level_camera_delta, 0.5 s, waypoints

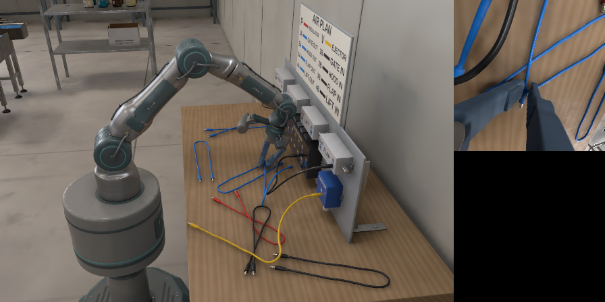R 129 840 1361, -27 96 3, -96 -28 10, 11. Base. Camera 1663, -1 50 87, 100 1 0

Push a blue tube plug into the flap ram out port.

R501511499499500500500 B501500501
